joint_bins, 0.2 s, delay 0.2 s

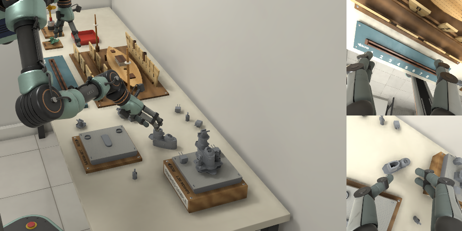R joints -35 40 122 -1 -57 116, 378 -417 111, 56 -28 -78, 0 -94 33, 46, tips 0 -32 145, 12 31 147, -12 31 147. L joints 24 3 91 3 -115 90, 529 257 181, 0 0 -100, 0 -100 0, 126, tips 0 75 145, 12 -74 147, -12 -74 147. Torso joints 837. Base. Camera -644 -1495 1041, 62 59 -52, 69 -72 1

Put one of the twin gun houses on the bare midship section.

153 119 112 160 130 77 93 128 128 128 128 128 128 128 128 128 128 128 128 128 128 128 255 128 128 128 128 128 128 128 128 128 128 128 128 128
